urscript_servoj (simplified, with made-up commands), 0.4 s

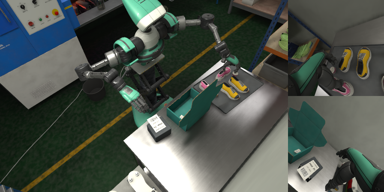R joints 102 104 -71 117 97 -64 5, 421 -420 1203, 25 4 -97, 95 18 25, 96, tips 15 -12 123, 21 106 124, 4 106 125, -13 107 122, -28 104 102. L joints 91 57 -84 100 53 -88 81, 564 296 1037, -1 0 -100, -79 -61 1, 58, tips 15 -11 124, 23 -83 126, 6 -83 125, -10 -40 66, -22 -39 60. Torso joints 298. Base. Camera 941 -730 2065, -50 34 -79, 66 74 -10
right: servoj([1.7849, 1.8216, -1.2356, 2.0488, 1.6966, -1.1094, 0.0806])
right: rq_move(0)
right: set_thumb([0.015, -0.012, 0.123])
right: set_index([0.021, 0.106, 0.124])
right: set_middle([0.004, 0.106, 0.125])
right: set_ring([-0.013, 0.107, 0.122])
right: set_little([-0.028, 0.104, 0.102])
left: servoj([1.5915, 0.9893, -1.4697, 1.7518, 0.9221, -1.5329, 1.4119])
left: rq_move(101)
left: set_thumb([0.015, -0.011, 0.124])
left: set_index([0.023, -0.083, 0.126])
left: set_middle([0.006, -0.083, 0.125])
left: set_ring([-0.010, -0.040, 0.066])
left: set_little([-0.022, -0.039, 0.060])
set_torso([0.298])
set_base([0.000, 0.000, 0.0000])

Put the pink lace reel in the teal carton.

right: servoj([1.7849, 1.8206, -1.2350, 2.0477, 1.6963, -1.1103, 0.0807])
left: servoj([1.5447, 1.0667, -1.4637, 1.6042, 0.8941, -1.4825, 1.4039])
left: rq_move(103)
left: set_little([-0.022, -0.039, 0.059])
set_base([0.000, 0.000, 0.0001])
